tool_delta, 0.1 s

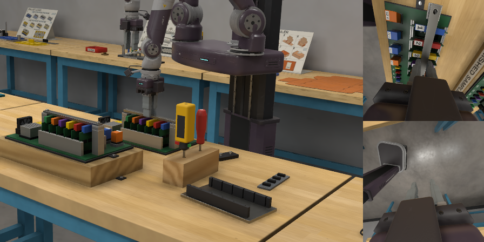R -211 285 2446, 0 100 0, -80 0 60, 34. L -93 442 1867, 0 100 0, -60 0 -80, 17. Base. Camera 1415, 1 24 97, 100 -4 0

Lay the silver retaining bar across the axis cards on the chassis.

R500500500500500500500 L500500505500500500483 B500500500
